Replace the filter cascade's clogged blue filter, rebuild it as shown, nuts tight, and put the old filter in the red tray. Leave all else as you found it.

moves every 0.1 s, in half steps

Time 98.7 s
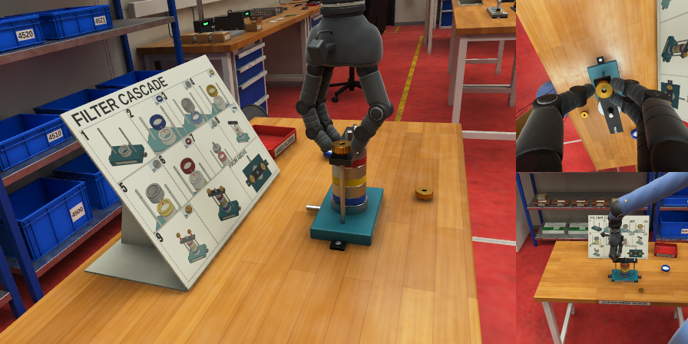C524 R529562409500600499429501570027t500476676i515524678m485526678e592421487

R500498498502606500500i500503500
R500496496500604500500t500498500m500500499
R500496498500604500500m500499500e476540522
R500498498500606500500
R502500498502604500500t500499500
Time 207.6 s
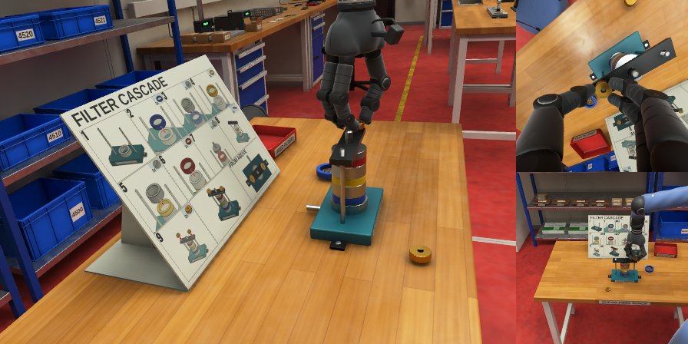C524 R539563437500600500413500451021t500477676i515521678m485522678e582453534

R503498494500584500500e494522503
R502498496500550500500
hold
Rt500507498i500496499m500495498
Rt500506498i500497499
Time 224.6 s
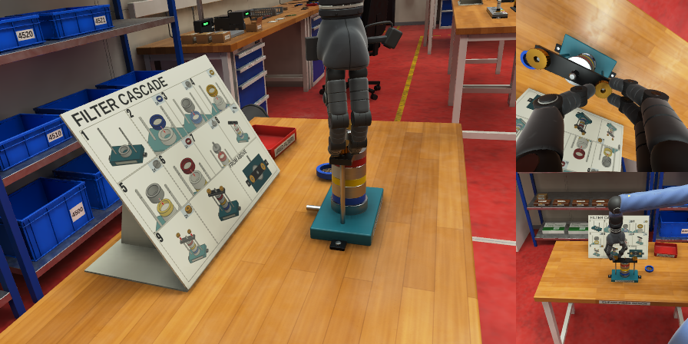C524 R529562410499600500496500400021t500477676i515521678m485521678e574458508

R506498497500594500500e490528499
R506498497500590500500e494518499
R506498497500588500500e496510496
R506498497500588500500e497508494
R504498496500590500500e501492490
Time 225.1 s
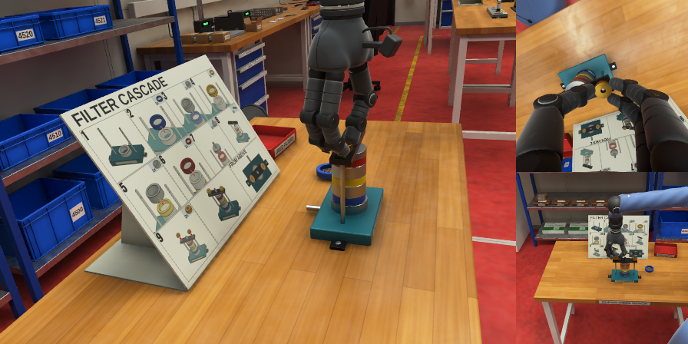C524 R529563410500600500423500436021t500477676i515521678m485521678e573461508

R505498494500594500500e501494492
R505498494500592500500
R504498496500560500500
R504498496500524500500
hold
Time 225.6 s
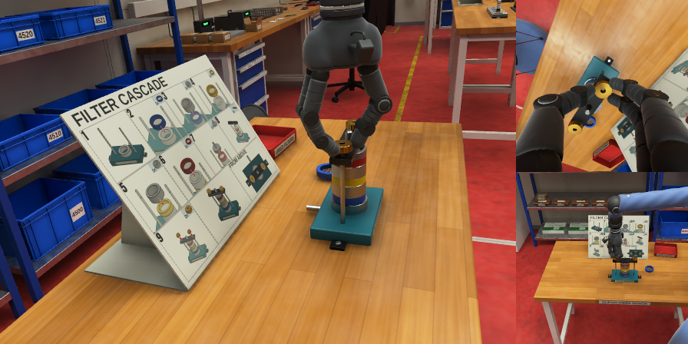C524 R529563410500600500401500485021t500477676i515521678m485521678e573462507

hold
R502496498500500500500
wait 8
R504496496500496500500t500504499i500497499m500496499e500496496
R504496496500486500500t500501500i500499500m500499500e505484494
R504496496500454500500t500498500i500501500m500502500
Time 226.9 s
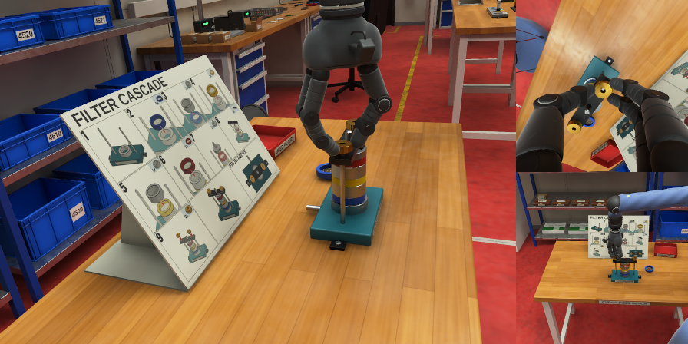C524 R529562410500600500402500481022t500477677i515522678m485521678e574460507

R504496498500420500500t500497500i500503500m500503500e507480495
R502494500500404500500t500496500i500504500m500504500
R500494500500400500500e507478495
R500494500500400500500
R500496500500400500500m500501500e509474493
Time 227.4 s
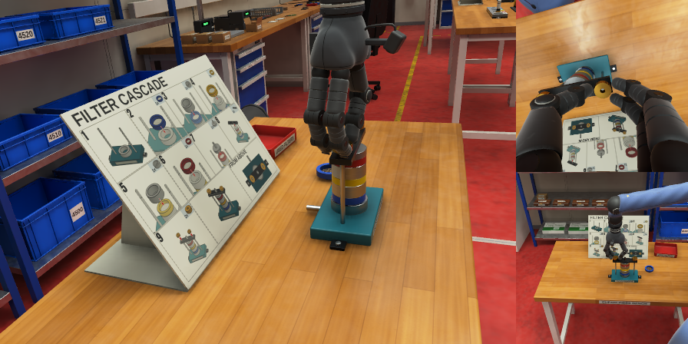C524 R529562410500600500442500419031t500472677i515526678m485526678e576453505

R500496500500402500500i500501500m500501500
R500494500500402500500e509474491
R500498498500400500500
R500496498500400500500e510474485
R500496498500402500500
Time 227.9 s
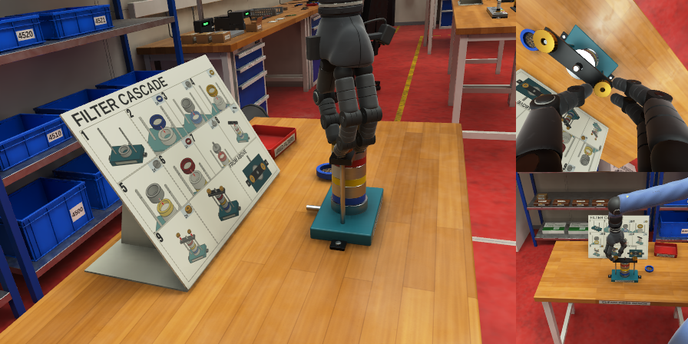C524 R529562410500600500530500405032t500472677i515527678m485527678e579445503

R500496498500402500500e512472485
R502498496500400500500
R502498496500396500500e514470479
R502496496500396500500
R500494496500396500500
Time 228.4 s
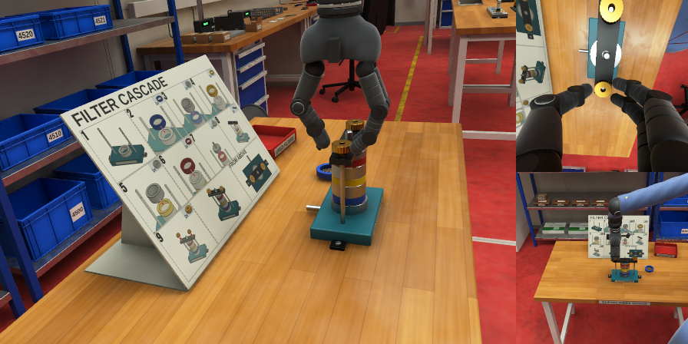C524 R528562410500600500597500477032t500472677i515527678m485527678e583436498

R502496496498396500500e515468475
R502498496498396500500
R502496496500396500500
R504496496500396502500
R504496496500396502500e521468470
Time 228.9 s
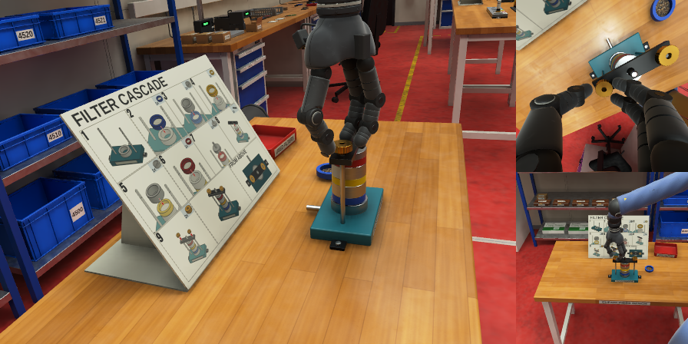C524 R528562409500600500573500568032t500472677i515527678m485527678e588426491

R504496498500396500500
R504496496500396500500
R504498496498396500500e522472464
R504498498500398500500
R506498499500402500500
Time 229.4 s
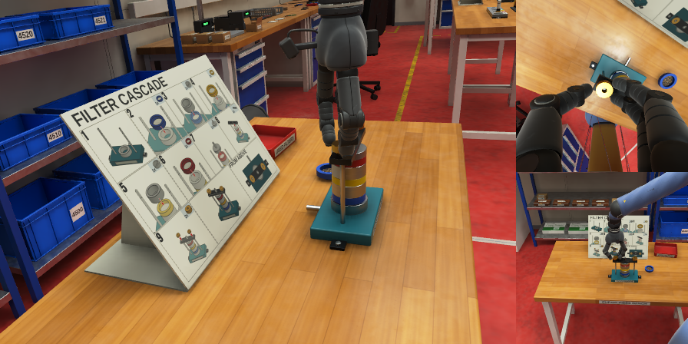C524 R529562409500600500486500599032t500472677i515527678m485527678e595417481

R506498499500404500500e510490479
R504498500498404500500e501500494
R502498502498406500500e496506500
R504500500500406500500e494508499
R504500498500408500500e492508499
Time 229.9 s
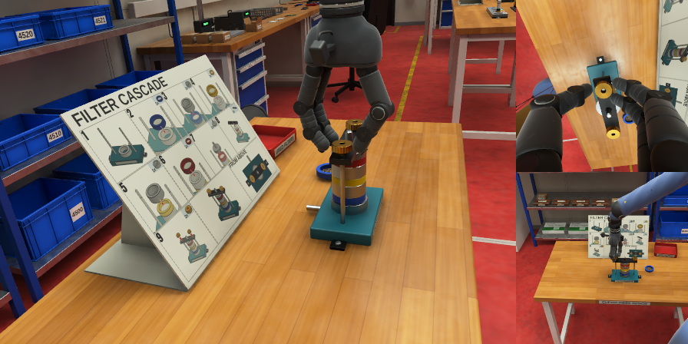C524 R529562409500600500414500551032t500472677i515527678m485527678e597414479

R504498498500438500500
R504498498500474500500e494508499
hold
hold
R500496498500504500500t500503500i500497500m500497500e490512503
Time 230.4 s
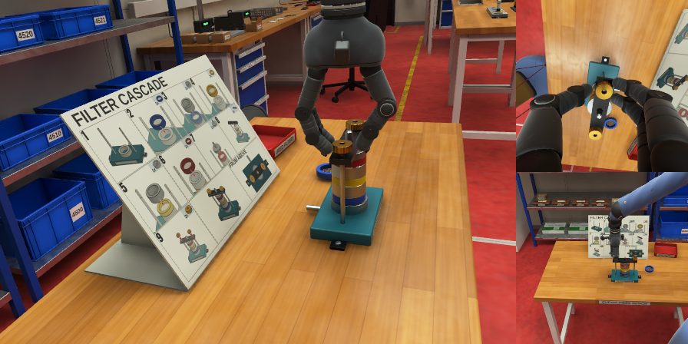C524 R530563409501600500403501525032t500472677i515527678m485527678e597415479

Rt500506500i500494500m500494500e485518510
R502498498500504500500e484520514
R504498500502512502500t500506500i500494500m500499500e480526520
R504498498502548500500t500502499i500499499m500498499
R502500496500584500500t500504498i500497499m500495498
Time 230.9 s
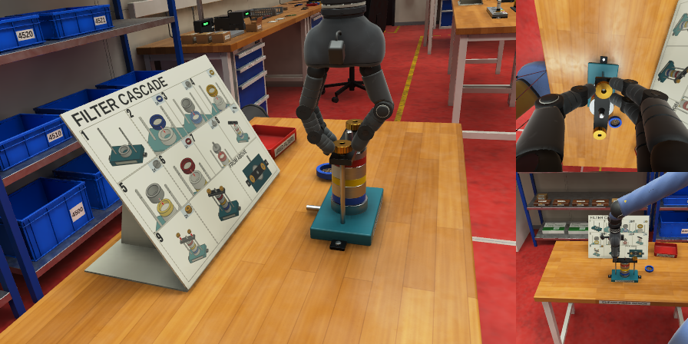C524 R530562409500600500406500534023t500477677i515522679m485524679e593419485

R500500496500600500500t500507497i500495498m500491497
R500498498500604500500t500508497i500493498m500490497
R502498496500604500500t500509497i500493498
R502498496502604500500
R502498496502604500500
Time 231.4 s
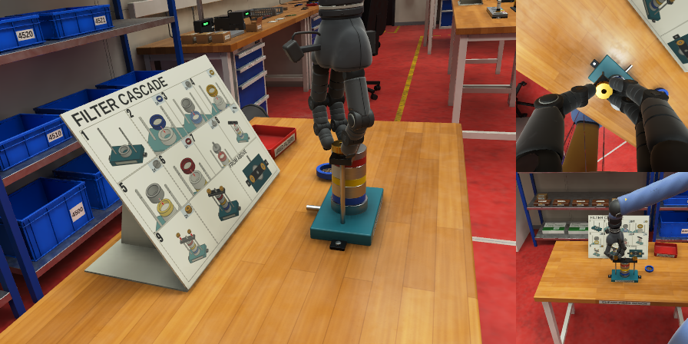C524 R529563409500600500480500598021t500478676i515521678m485523678e586429493

R502498498500606500500
R502498498500604500500
R502498498500604500500e480540514
R504498498500602500500
R504498496500604500500
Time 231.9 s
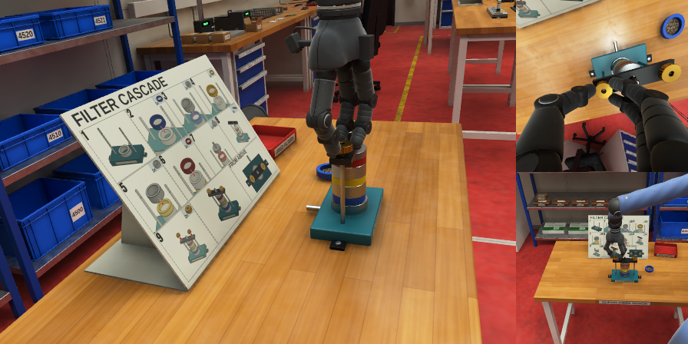C524 R528563410500600499570501571021t500478676i515521678m485523678e581439500

R504500498500602500500
R504498496500600500500e483536506
R504498496500598498500
R504498496500598500500
R504500496502600500500e487534505
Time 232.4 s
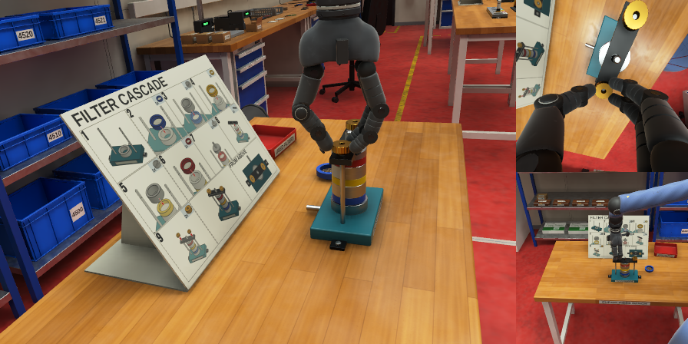C524 R528563410500600499600500495021t500478676i515521678m485522678e577449504

R504498496502600500500
R504498496500600500500
R504500496500598500500e489532507
R504500496500600500500
R504498496500600500500
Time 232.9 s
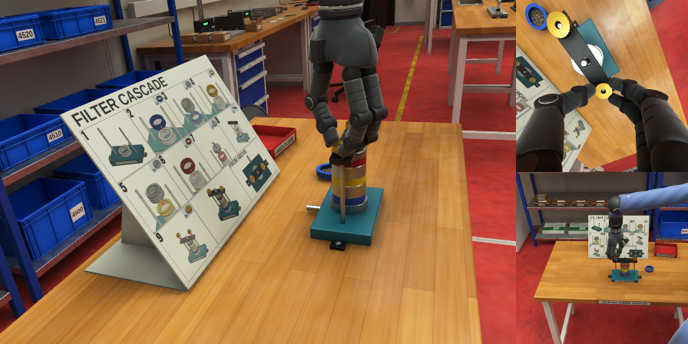C524 R529563411500600500548500412021t500478676i515520678m485522678e575456507

R504500496500598500500e492528503
R504500496500598500500
R505498494500596500500
R502500496500594500500e499502494
R502500496500590500500e503488492
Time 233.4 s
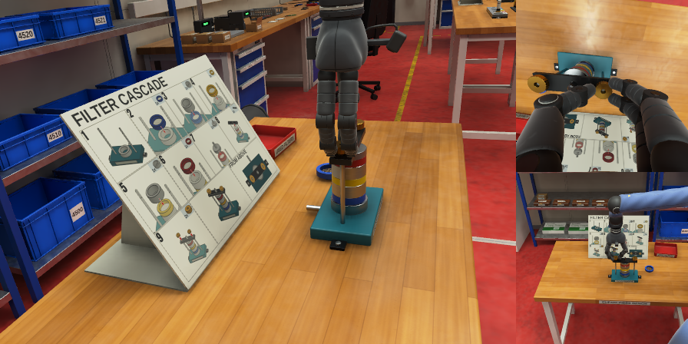C524 R529563410500600500461500408021t500478676i515520678m485522678e574461508

R505498494502592500500
R502498496500594500500
R502500496500594502500e494518499
R502500496500590502500e498504498
R502498496500568500500
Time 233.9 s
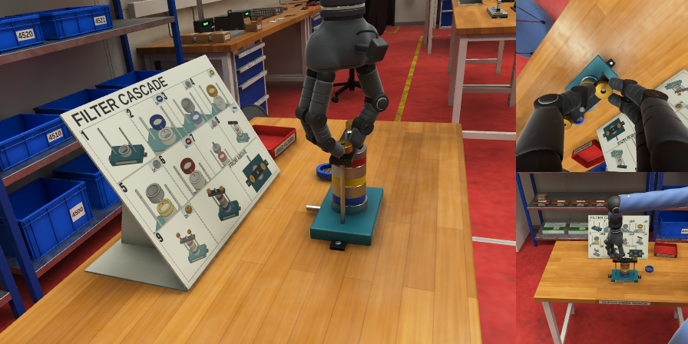C524 R529563410500600500405500470021t500478676i515520678m485522678e573462508

R502498498500532500500
Rt500508497i500495498m500494498
Rt500507498i500496499m500495499
Rt500508497i500495498m500494498
Rt500504499i500497499m500497499
R502498498500496500500t500501500i500499500m500499500e503488494
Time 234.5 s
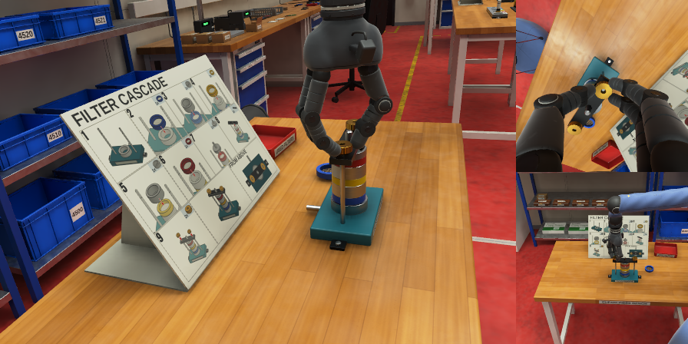C524 R529563410500600500401500483022t500478676i515521678m485522678e573463508

R502496498500474500500t500498500i500501500m500501500e505478490
R502496500500436500500t500497500i500503500m500503500
R502496500500408500500t500497500i500504500m500504500e507478495
R502494500500400500500t500497500m500504500
R502494500500400500500m500502500
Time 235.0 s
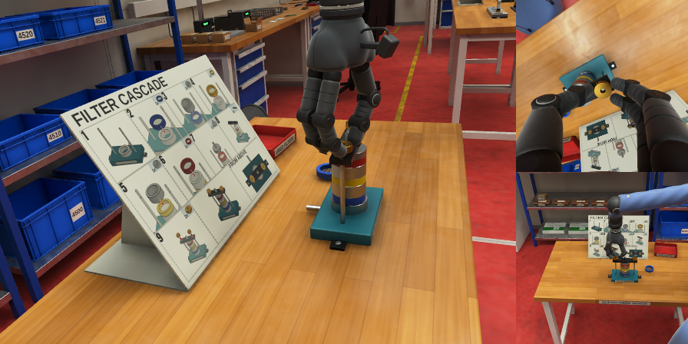C524 R529562410500600500428500430030t500473677i515525678m485526678e575456506

R500494500500402500500i500502500e509474493
R500494500500402500500t500499500
R500496498500400500500
R500496498500400500500i500501500e509476489
R500498498500400500500
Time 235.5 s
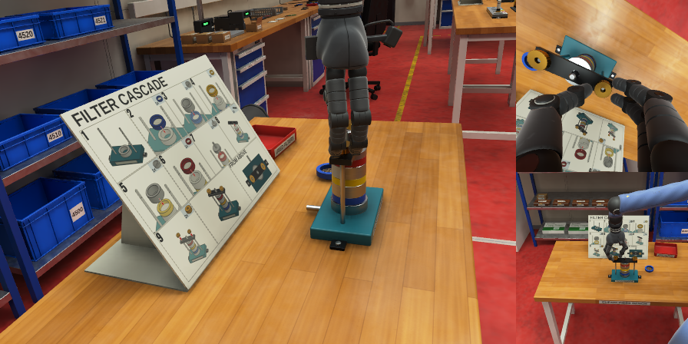C524 R529562410500600500503500400032t500472677i515526678m485527678e578448504

R500496498500402500500e511472489
R500496498500402500500
R500496496500400500500e512472485
R502498496498400500500
R502498496500400500500e512472481
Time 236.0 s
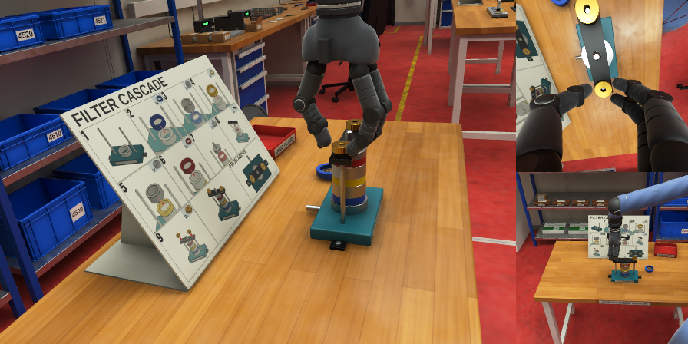C524 R528562410500600500587500451033t500472677i515527678m485527678e581440500

R502496498500400502500
R502496496500398502500e517468476
R502496496500396500500
R503496494500396500500
R502496496500396500500e517470472
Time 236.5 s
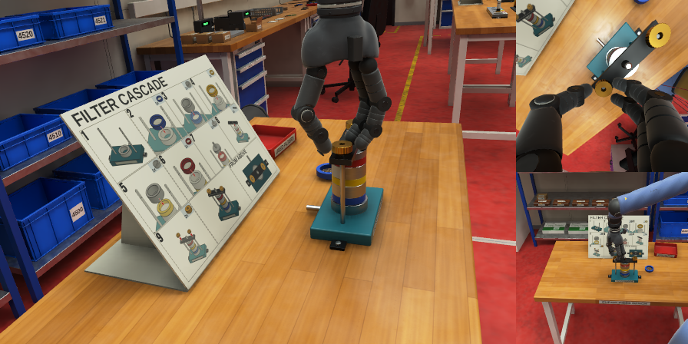C524 R528562409500600500590500543033t500472677i515527678m485527678e586430494

R504496496500396500500
R504494496498394500500
R504496496498396500500e519470468
R504498498500396500500
R504498498500396502500
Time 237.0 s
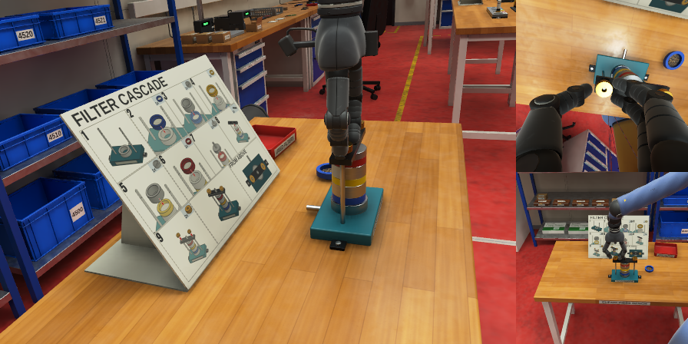C524 R529562409500600500515500599033t500472677i515527678m485527678e592420485

R506498499500396500500
R506498499500400500500
R504498498500402500500e511488475
R504500500498404500500e501498490
R504500502498404500500e496504500
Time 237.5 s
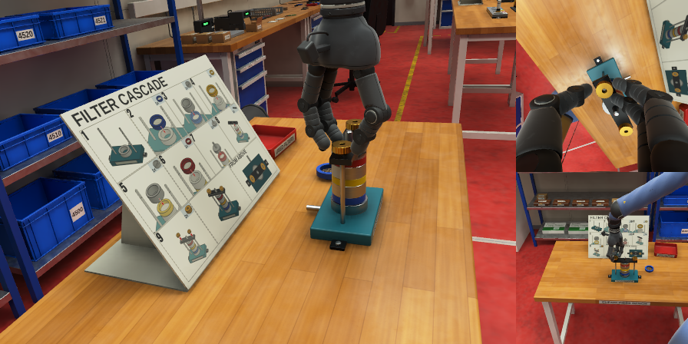C524 R529563409500600500429500571033t500472677i515527678m485527678e597415478

R504500500500406500500e494508501
R504498498500420500500e494510499
R502496498500456500500
hold
hold
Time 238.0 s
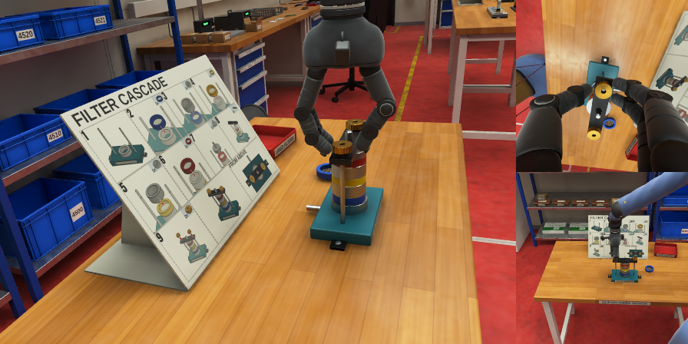C524 R529563409500600500403500523033t500472677i515527678m485527678e597414479

hold
R502498498500502500500t500506500i500495500m500495500e487514507
R502498498500504500500e483520512
R502498498500506500500t500506500i500495500m500495500e482520514
R504498498502512500500t500505500i500494500m500500499e480526518
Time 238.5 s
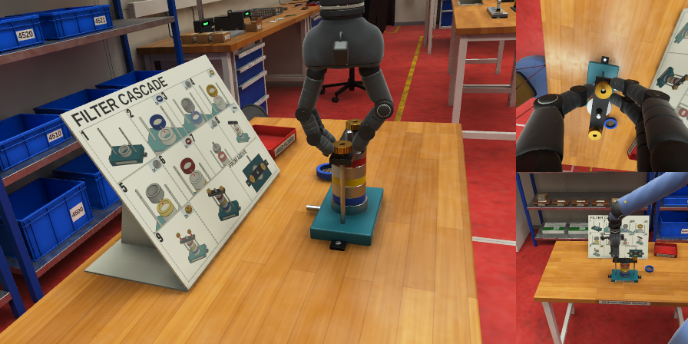C524 R529563409501600500403501526024t500477677i515523678m485524678e595416481

R502498496502546500500t500502499i500499499m500498499
R502500496500584500500t500505497i500497498m500494498
R502500498500602500500t500509497i500494498m500491498
R500500498500604500500t500509497i500493498m500490497
R502498498502604500500
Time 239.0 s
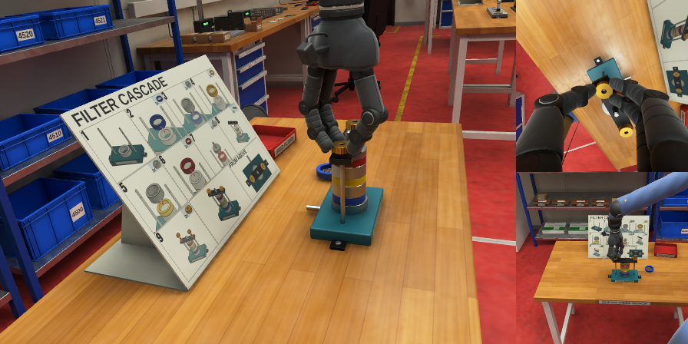C524 R529563409500600500443501582021t500479676i515521678m485524678e589425490

R502498498502606500500
R502498496500604500500t500509497
R502498498500604500500
R504500498502604500500
R502498498502606500500e479542512
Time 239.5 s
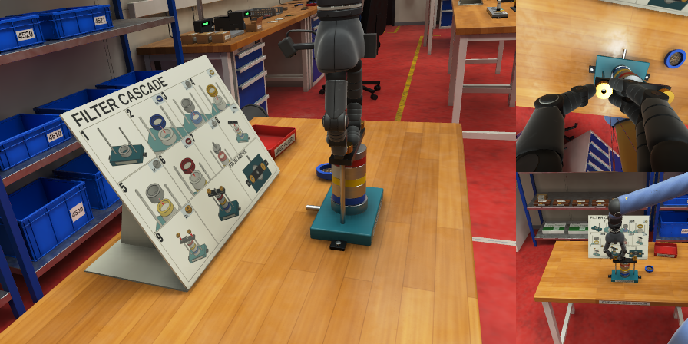C524 R528563409500600500537500593021t500478676i515521678m485523678e583436498

R504500498500604500500
R504500498500604500500e483538512
R504498498500602500500
R504498496502600500500
R504500496500600500500
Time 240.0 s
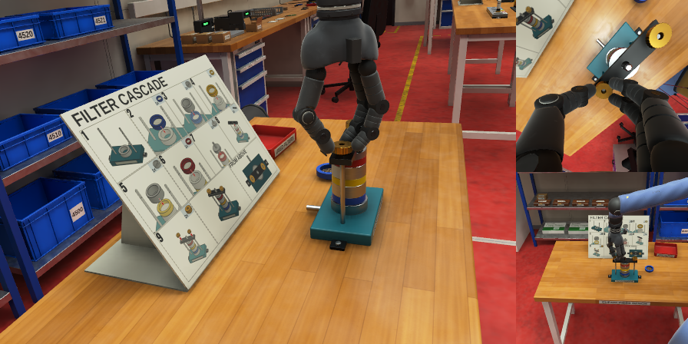C524 R528563410500600500597500523021t500478676i515521678m485523678e579445502

R504500496500600500500e485536508
R504500498500600500500
R504500496500598500500
R504500496500600500500e489534505
R504500496500600500500
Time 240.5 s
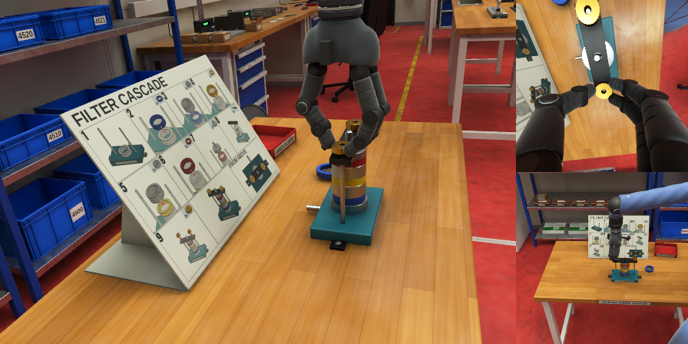C524 R528563411499600500583500444021t500478676i515521678m485523678e576453506

R504500496500600500500
R504500496500600500500e490530503
R505500494500598500500
R505500494500600500500
R503500494500598500500e492528501
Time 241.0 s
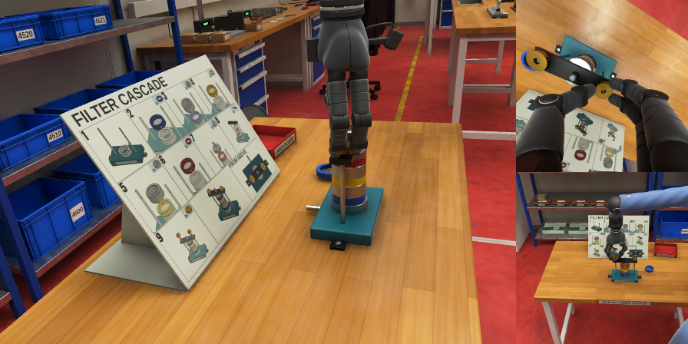C524 R529563411500600500504500400021t500478677i515521678m485523678e574461508

R502500496500592500500e499500494
R502498496500588500500e503490494
R503500494500592500500
R502500496500596500500e494520499
R502500496500594502500e496510498
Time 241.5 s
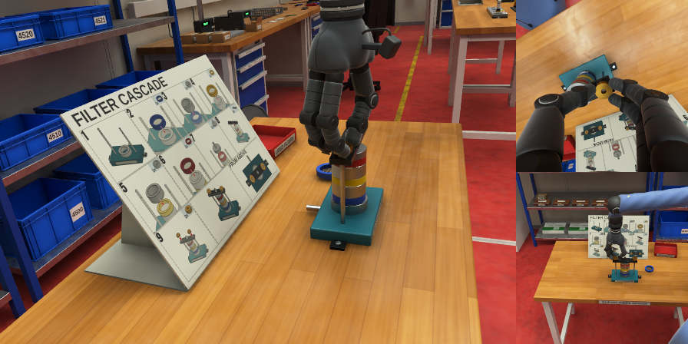C524 R529563410501600500420500440021t500478677i515521678m485523678e573462508

R502500496502590502500
R502500496500568500500e496510496
R502500498500534500500
hold
hold
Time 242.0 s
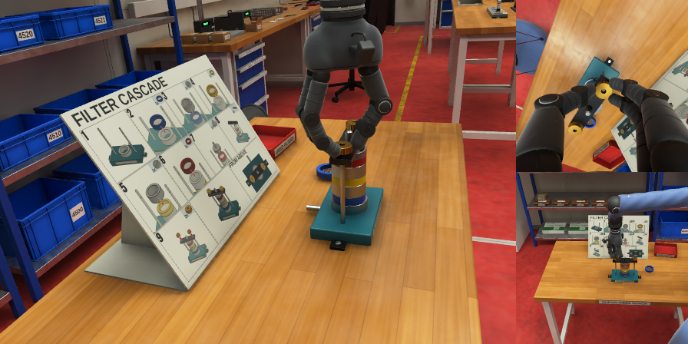C524 R529563410500600500401500485021t500478676i515521678m485523678e573463508

R502498498500500500500
hold
hold
hold
R502498498500500500500
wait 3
Rm500493498
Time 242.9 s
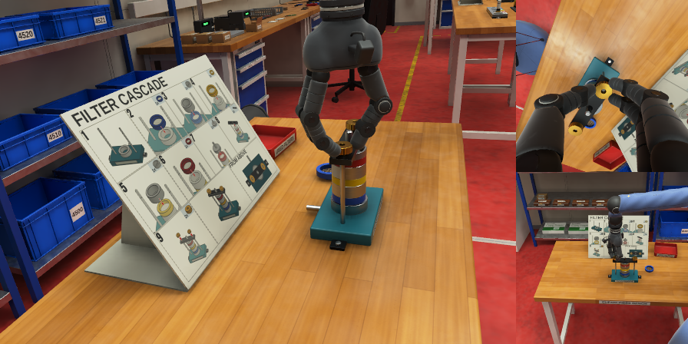C524 R529563410501600500401501485021t500478676i515521678m485523678e573463508

R502498498500496502500t500504498i500497499m500497499e501494494
R502498500502486502500t500499500i500501500m500501500e505482492
R502496500502452500500t500499500i500502500m500502500
R502496500500418500500t500498500i500503500m500503500
R502494500498402500500t500497500i500503500m500504500e506478497
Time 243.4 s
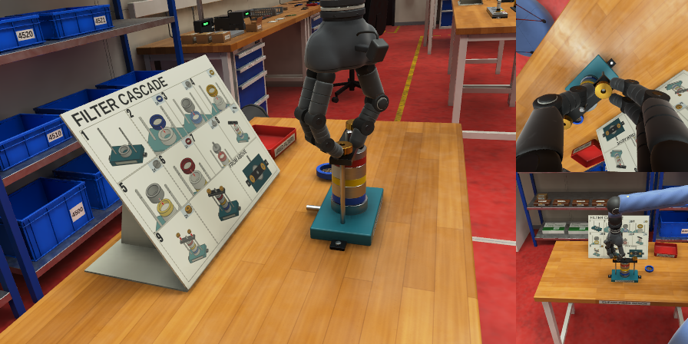C524 R529563410500600501408500461025t500476677i515523678m485524678e574459507

R502494500500402500500t500497500i500503500
R502494500500402500500t500497500m500501500e507474489
R500496498500400500500
R500496500500400500500i500501500e509474491
R500496498500400500500
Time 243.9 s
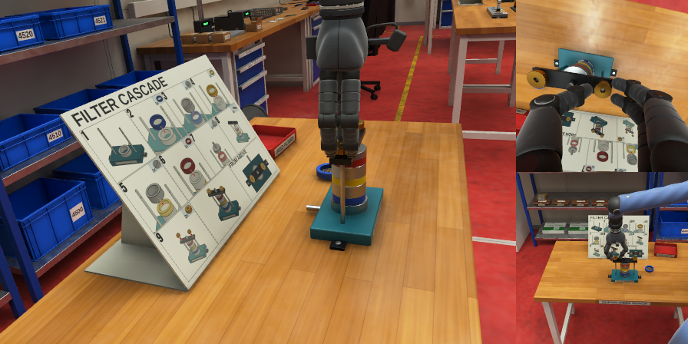C524 R529562410500600500484500401032t500472677i515526678m485527678e577450505

R500496498500398500500i500501500
R500498498500400500500e509474487
R500496496498400500500
R500496498500400500500
R500496498500400500500e512472481
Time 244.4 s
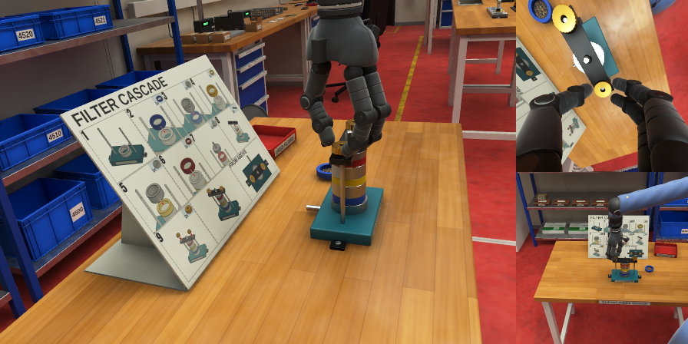C524 R528562410500600500563500423032t500472677i515527678m485527678e580443502

R500496496500400500500
R503496494500400500500e514470477
R502498496500398502500
R502496496498396500500e516468478
R502496496498394500500
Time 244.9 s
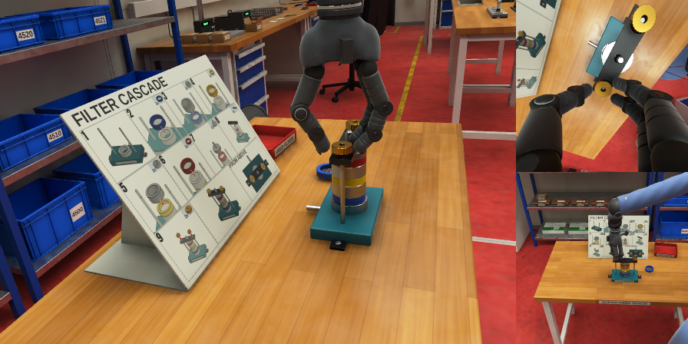C524 R528562410500600500599500516032t500472677i515527678m485527678e584433496

R502496496500396500500
R504498496500394502500
R504496496500396502500e519468468
R504496498500396500500
R504496496500394500500
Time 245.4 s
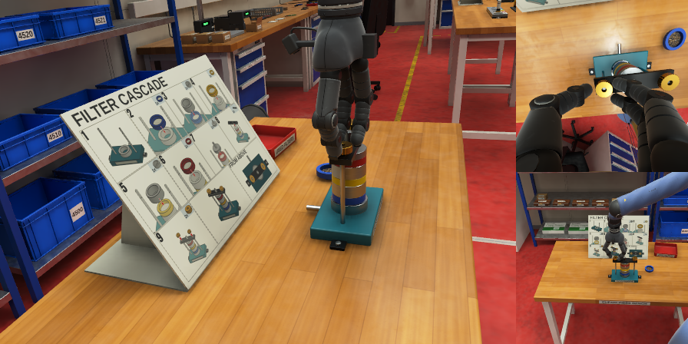C524 R528562409500600500541500591032t500472677i515527678m485527678e590423488

R504498498500396500500e522472466
R504498498500396500500
R506498499500400500500
R506498499498402500500
R504498500498404500500e505496488
